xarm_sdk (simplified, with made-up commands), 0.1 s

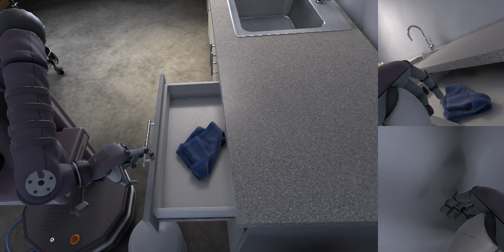R 375 -57 1156, 29 95 -9, 86 -30 -41, 114, tips 15 -24 137, 21 109 141, 4 109 141, -13 110 136, -28 111 118. L 172 561 912, -19 47 -86, 66 -59 -46, 44, tips 15 0 139, 15 -84 140, 7 -35 80, -9 -32 70, -22 -32 63. Camera 465 734 1489, -61 -6 -79, 0 100 -7
right.set_servo_cartesian([375.0, -56.9, 1156.3, -102.2, -65.4, -5.8])
right.set_gripper_position(850)
right.move_thumb(15.1, -24.4, 137.4)
right.move_index(21.1, 109.2, 140.6)
right.move_middle(3.9, 109.5, 140.5)
right.move_ring(-12.6, 110.0, 135.9)
right.move_little(-28.1, 111.1, 118.2)
left.set_servo_cartesian([172.0, 560.8, 912.1, -151.9, -11.4, 42.1])
left.set_gripper_position(329)
left.move_thumb(15.5, -0.1, 139.4)
left.move_index(15.1, -83.8, 140.5)
left.move_middle(6.7, -34.9, 79.9)
left.move_ring(-8.9, -32.3, 70.0)
left.move_little(-22.2, -31.8, 62.7)

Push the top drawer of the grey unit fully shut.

right.set_servo_cartesian([375.3, -56.9, 1156.3, -102.1, -65.3, -5.8])
left.set_servo_cartesian([183.2, 527.1, 883.4, -142.5, -6.6, 43.8])
left.set_gripper_position(330)
left.move_thumb(15.4, 0.2, 139.3)
left.move_index(15.2, -84.3, 140.4)
left.move_middle(6.7, -34.9, 80.2)
left.move_ring(-8.9, -32.7, 70.3)
left.move_little(-22.2, -31.8, 62.2)
